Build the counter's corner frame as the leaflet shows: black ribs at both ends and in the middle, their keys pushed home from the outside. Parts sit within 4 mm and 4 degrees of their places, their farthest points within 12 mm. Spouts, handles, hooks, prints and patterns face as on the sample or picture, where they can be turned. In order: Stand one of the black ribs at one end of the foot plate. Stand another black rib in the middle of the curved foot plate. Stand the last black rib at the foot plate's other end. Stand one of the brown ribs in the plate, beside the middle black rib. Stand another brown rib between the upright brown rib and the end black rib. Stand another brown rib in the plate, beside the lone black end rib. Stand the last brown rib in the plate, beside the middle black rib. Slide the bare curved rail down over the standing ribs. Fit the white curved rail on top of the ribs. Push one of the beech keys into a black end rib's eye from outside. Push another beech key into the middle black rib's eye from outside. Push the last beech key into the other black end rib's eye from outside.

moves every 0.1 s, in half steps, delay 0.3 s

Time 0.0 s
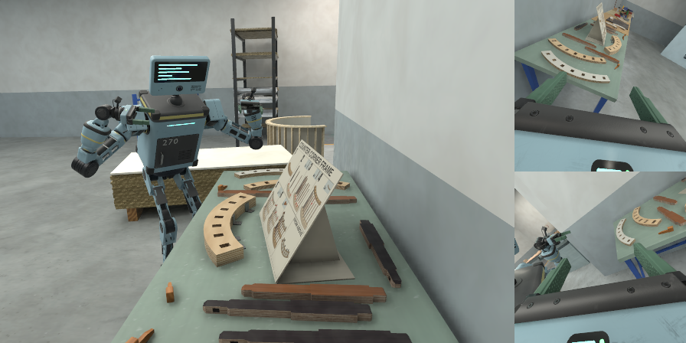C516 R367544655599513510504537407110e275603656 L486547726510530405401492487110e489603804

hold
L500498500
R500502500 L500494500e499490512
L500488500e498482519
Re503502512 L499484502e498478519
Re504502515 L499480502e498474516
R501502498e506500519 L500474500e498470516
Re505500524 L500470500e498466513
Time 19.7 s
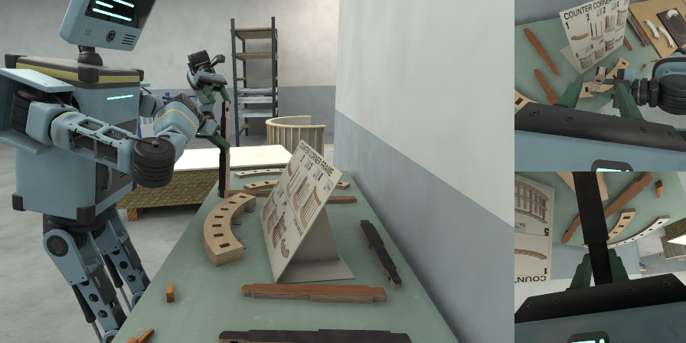C516 R466560540556569546431508572029e434548442 L464521550542568440427486433056e432539635

L519528474
L520530473
L516528475
L512520481
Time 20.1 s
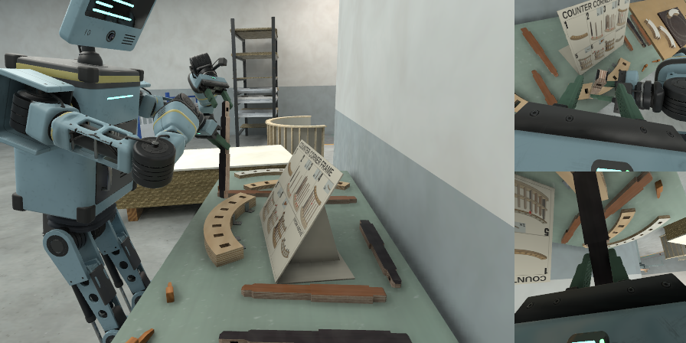C516 R466560540556569546431508572029e434548442 L467525547542568440427486433056e432541634

L507512490
L504506495
hold
hold
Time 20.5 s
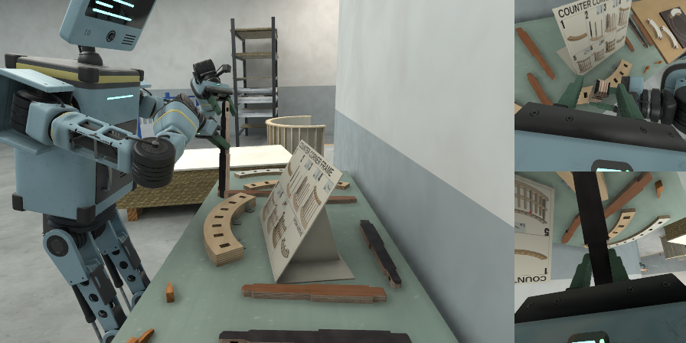C516 R466560540556569546431508572029e434548442 L470530542542568440427486433056e433545630

L500500500500498500460
L500500500500498500460
L500500500500500500460
L500500500498500499464
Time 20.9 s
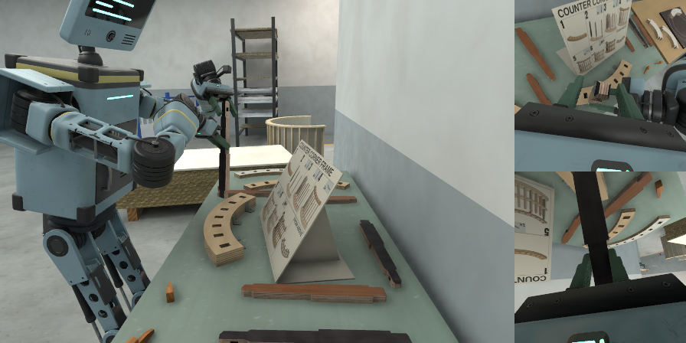C516 R466560540556569546431508572029e434548442 L470530541542568440428486432051e434545630

hold
L500500500500500500500
hold
hold
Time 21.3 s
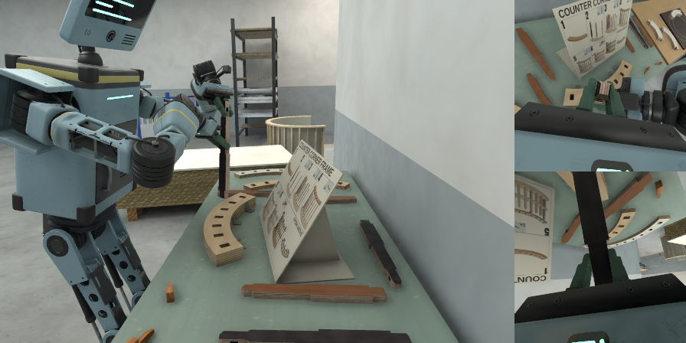C516 R466560540556569546431508572029e434548442 L470530542543568440428486432018e433545630

R500500500500500500533
hold
hold
hold
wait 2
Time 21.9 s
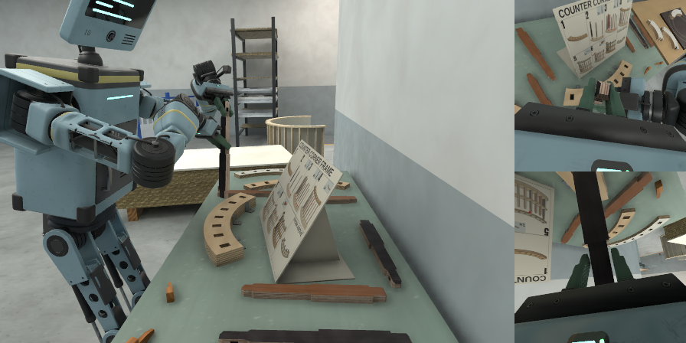C516 R466560540556568546431508572052e434548442 L470531541542568440428486432018e433545630

R498498499
R494492495
R487484490 L499498502
R477474480e500494490 L498494506503496500500
R469466474503502502500e498496483 L498490516508490499500
